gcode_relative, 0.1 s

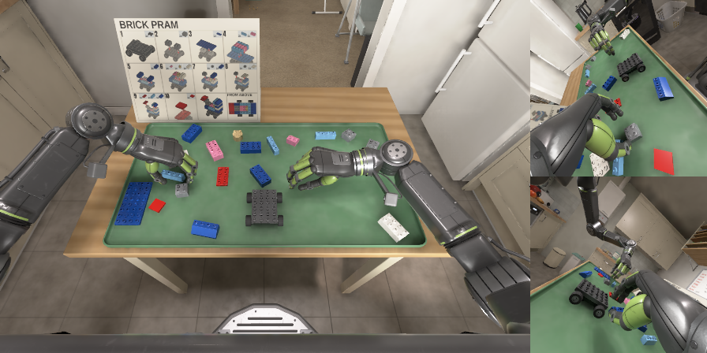R 430 -81 79, 0 64 -77, -1 77 64, 18, tips 15 30 124, 24 62 126, 7 63 125, -10 40 66, -22 39 60. L 451 225 73, 0 0 -100, -17 98 0, 48, tips 15 -15 124, 24 -78 126, 6 -79 125, -10 -40 66, -21 -39 59. Base. Head 0 55. Camera 95 0 595, 57 0 -82, 0 -100 0

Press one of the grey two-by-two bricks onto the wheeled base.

T1 G91 G1 X0.8 Y-2.0 Z-2.8 A1.0 B0.0 C-0.1 S12.1
T1 M100 (thumb) -1.0 -1.7 2.0
T1 M100 (index) 1.0 2.7 2.0
T1 M100 (middle) 1.0 1.7 2.0
T1 M100 (ring) 1.0 0.0 0.2
T2 G91 G1 X0.0 Y0.0 Z0.0 A0.0 B0.0 C0.0 S48.1
